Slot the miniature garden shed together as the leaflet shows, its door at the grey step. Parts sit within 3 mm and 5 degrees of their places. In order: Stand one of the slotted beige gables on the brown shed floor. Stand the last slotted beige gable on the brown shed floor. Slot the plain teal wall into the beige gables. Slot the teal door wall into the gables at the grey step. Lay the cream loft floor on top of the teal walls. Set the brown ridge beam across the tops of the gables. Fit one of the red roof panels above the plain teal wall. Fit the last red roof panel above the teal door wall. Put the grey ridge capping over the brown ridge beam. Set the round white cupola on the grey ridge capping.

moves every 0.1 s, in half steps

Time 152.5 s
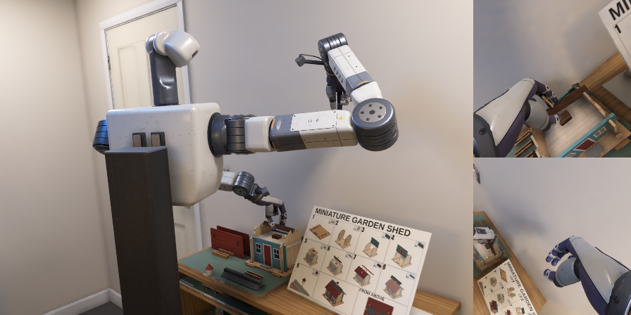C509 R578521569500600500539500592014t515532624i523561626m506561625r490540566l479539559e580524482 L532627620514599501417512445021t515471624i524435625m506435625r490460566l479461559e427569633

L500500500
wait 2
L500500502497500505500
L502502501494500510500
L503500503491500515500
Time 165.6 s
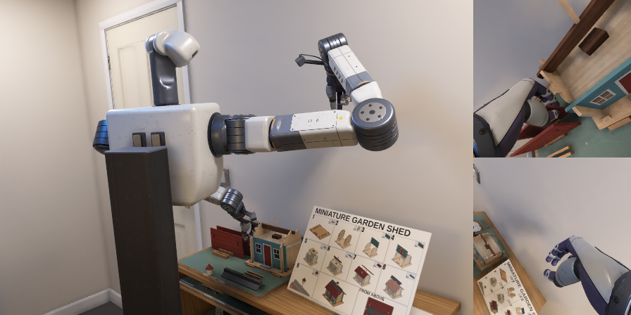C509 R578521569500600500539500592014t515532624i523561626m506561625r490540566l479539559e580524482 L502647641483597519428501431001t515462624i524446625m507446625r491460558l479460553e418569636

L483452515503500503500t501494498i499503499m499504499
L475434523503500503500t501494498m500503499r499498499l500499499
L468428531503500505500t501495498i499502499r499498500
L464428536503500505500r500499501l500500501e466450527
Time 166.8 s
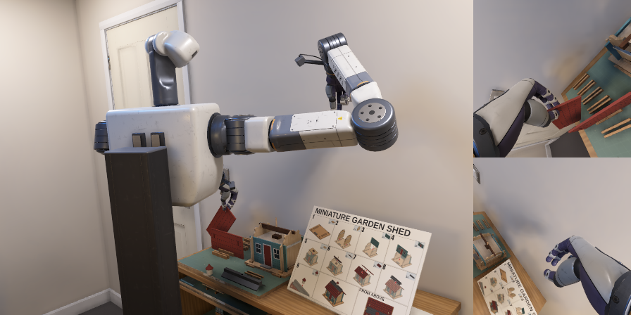C509 R578521569500600500539500592014t515532624i523561626m506561625r490540566l479539559e580524482 L482617661476593526427500431002t515463624i524445626m506446626r490459561l478460555e397549646

L497496505
hold
hold
hold
Lt500491497i499504498m500505497l501500501
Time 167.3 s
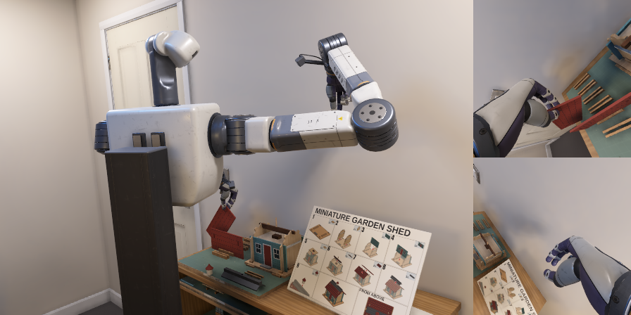C509 R578521569500600500539500592014t515532624i523561626m506561625r490540566l479539559e580524482 L482617662476593526427500431002t515463624i524445626m506446626r490459561l478460555e396549646

L500496500t501484494i498508497m500508496r500500499l501500500
L500476500t502478491i498511496m499511494r500499498l500499498
L500448500t502478491r500500497e496468507
L500420500500498500500r500499497l500499498e494452510
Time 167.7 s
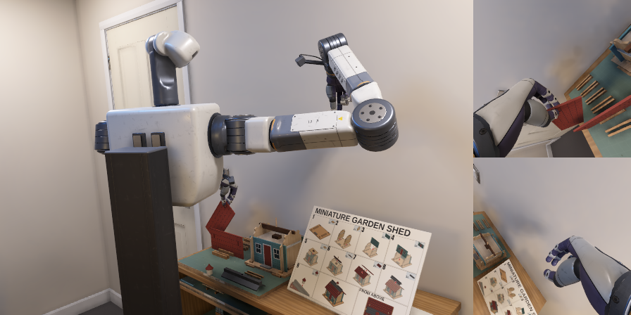C509 R578521569500600500539500592014t515532624i523561626m506561625r490540566l479539559e580524482 L482611662476593526427500431000t514461624i524447625m505446625r490458559l478459553e396546646

L500402500498496499500l500499498e496444509
L504392501493492496500r499499498
L507388504487488491500
L510394508478480487500
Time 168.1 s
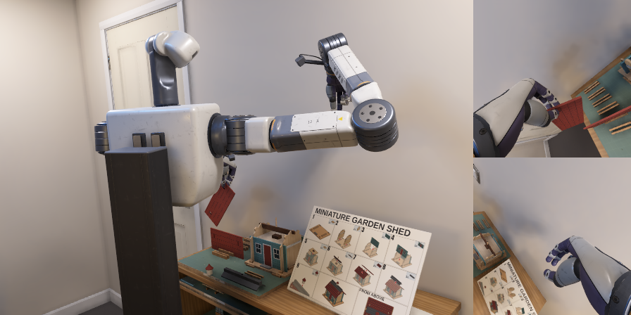C509 R578521569500600500539500592014t515532624i523561626m506561625r490540566l479539559e580524483 L483590662478596519432499427000t514461624i524447625m505446625r490457557l478458552e395536648

L514408513470472481500
L516430515466464478500e502478501
L518452516463462476500e504490501
L518474514463462474500e500502500
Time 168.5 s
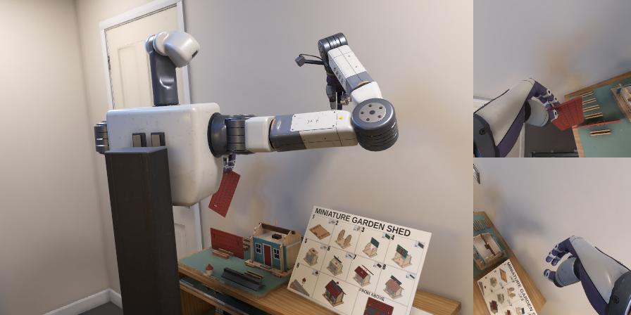C509 R578521569500600500539500592014t515532624i523561626m506561625r490540566l479539559e580524482 L486578663490599495448490415000t514461624i524447625m505446625r489457557l478458552e395532648

L517488512463462474500e498520499
L516498513463462474500e498522499
L517502512461462475500
L517506510461460477500
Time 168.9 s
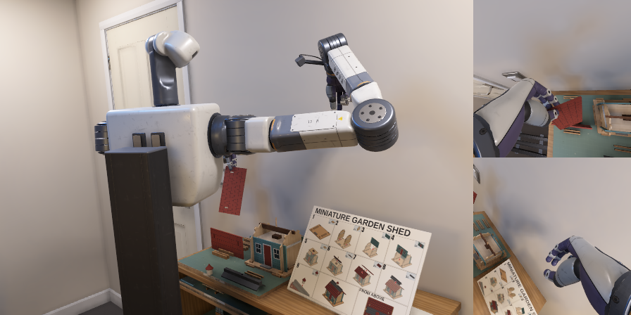C509 R578521569500600500539500592014t515532624i523561626m506561625r490540566l479539559e580524482 L491576665514593466470471409000t514461624i524447625m505447625r489457557l478458552e395536648

L518508506459460477500i497510495r500499499l500500499
L519514501458462480500
L520516499458462480500
L522520497456464482500
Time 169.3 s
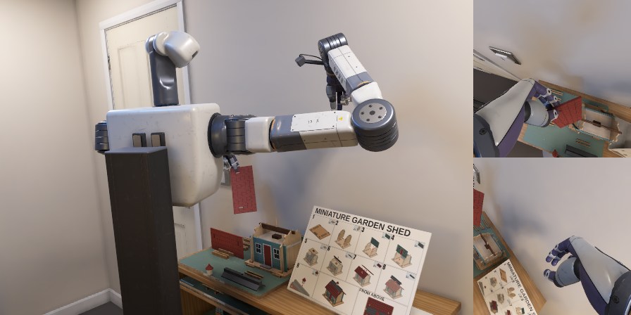C509 R578521569500600500539500592014t515532624i523561626m506561625r490540566l479539559e580524482 L496578664538577448489448415000t514461624i524447625m505447625r490457556l478458551e395542647

L521524495455464484500
L522528490453464487500
L524530488452464489500
L524536482452468491500
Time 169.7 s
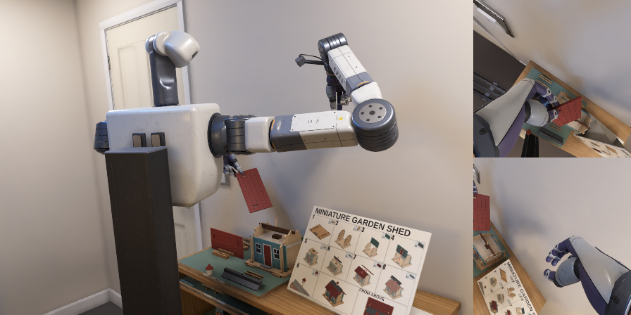C509 R578521569500600500539500592014t515532624i523561626m506561625r490540566l479539559e580524482 L501583662557554438502424435000t514461624i524447625m505447625r490457556l478458551e397550646

L526540479451470492500
L526546473447470495500
L528546472448472497500e517540485
L529552468446474499500
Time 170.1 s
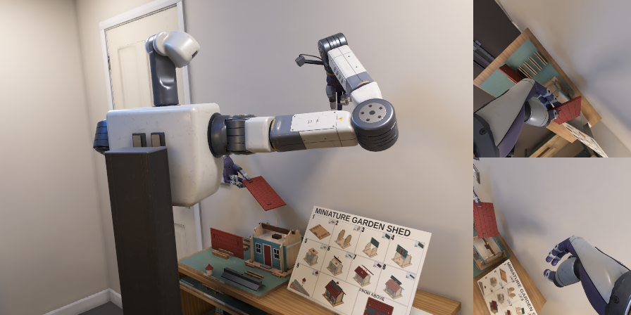C509 R578521569500600500539500592014t515532624i523561626m506561625r490540566l479539559e580524482 L507590657569533436509407463000t514462624i524447625m505447625r490457556l478458551e400559643

L529556466447476501500
L530566462445476503500
L533568465446476507500
L533578465448478513500
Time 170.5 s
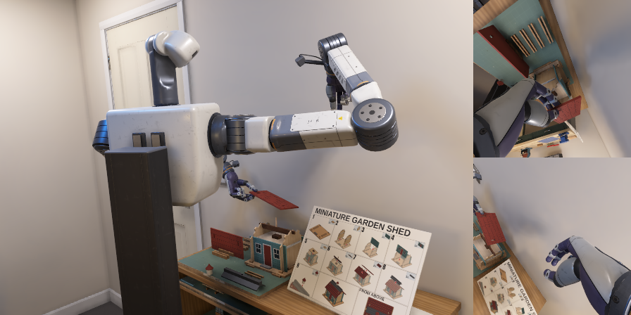C509 R578521569500600500539500592014t515532624i523561626m506561625r490540566l479539559e580524482 L514603650580510441517402506000t514462624i524447625m505447625r490457556l478458551e406568638

L533580467451480516500
L530580472457482519500
L528574479464486519500
L521566484472490519500
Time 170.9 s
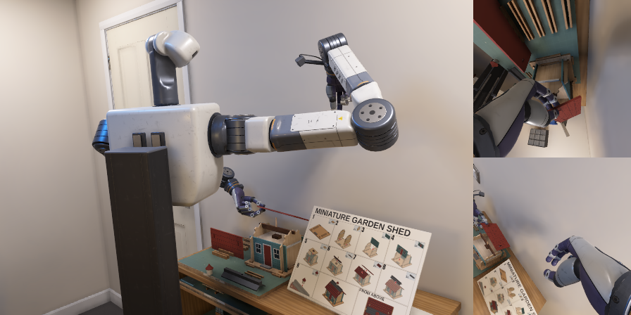C509 R578521569500600500539500592014t515532624i523561626m506561625r490540566l479539559e580524482 L520618645586505449527411536000t514462624i524447625m505447625r490457556l478458551e416575633

L517556487480494517500
L512542491487496514500
L509528494490498511500
L503514497495498505500
